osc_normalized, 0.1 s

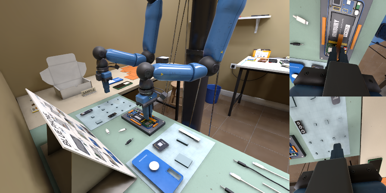R 451 -294 901, 0 0 -100, 0 -100 0, 0. L 434 35 854, 0 0 -100, -100 0 0, 11. Base. Camera 834 442 1252, -61 -64 -46, -70 71 -6

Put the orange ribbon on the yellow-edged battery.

[0.000, 0.000, 0.000, 0.000, 0.000, 0.000, 1.00, 0.000, -0.092, -0.021, 0.006, -0.001, -0.008, 0.84, 0.000, 0.000, 0.000]
